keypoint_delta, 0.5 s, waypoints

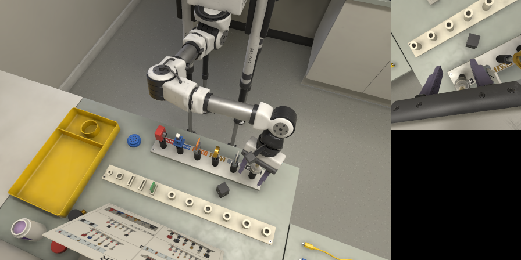R 163 769 284, -23 93 -30, -80 -1 59, 57. Base. Camera 903, -1 86 50, 100 1 0

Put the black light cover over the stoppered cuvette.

R394558449520517547576517594 B500500500
